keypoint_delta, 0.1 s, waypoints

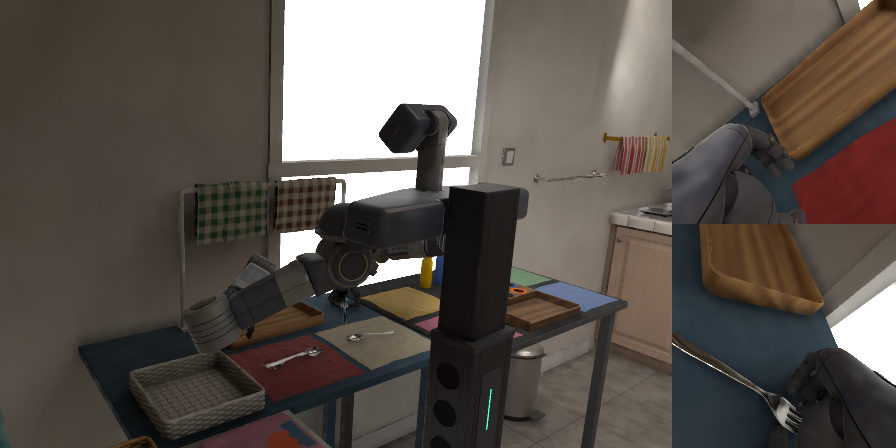R 57 708 1810, 0 100 0, -100 0 -1, 21, tips 16 22 106, 17 72 107, 6 43 74, -10 40 66, -22 39 59. L -227 614 1379, 0 100 1, 60 1 -80, 39, tips 14 -19 124, 24 -73 125, 6 -74 125, -10 -40 66, -21 -39 60. Base. Camera 706, 1 22 98, 100 -4 0

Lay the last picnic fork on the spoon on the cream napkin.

R500502500504500500496500500t500500499i500500500m500500500r500500500l501500500 L500500500498499504503499497t500500500m500500499r500500500l500500500 B500500500
